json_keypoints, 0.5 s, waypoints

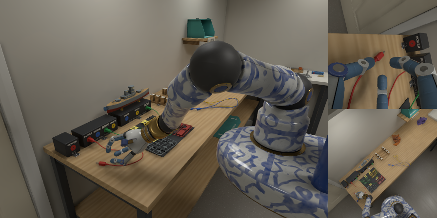R 548 253 55, 72 39 -57, 66 -63 40, 30, tips 0 -23 147, 20 11 146, -20 11 147. Base. Camera 49 671 514, 51 -76 -41, -83 -55 0
{"arm": {"points": [461.6, 206.0, 123.8, 531.3, 268.9, 45.0, 564.3, 237.5, 64.9], "thumb": [0.0, -23.1, 146.5], "index": [19.7, 11.1, 146.5], "middle": [-19.9, 11.3, 146.5]}, "base": [0.0, 0.0, 0.000]}

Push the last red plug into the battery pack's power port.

{"arm": {"points": [489.1, 227.7, 109.8, 563.5, 285.0, 31.0, 594.0, 251.0, 50.9], "thumb": [0.0, -22.9, 146.5], "index": [19.8, 11.1, 146.4], "middle": [-20.2, 11.2, 146.8]}, "base": [0.2, 0.0, 0.000]}
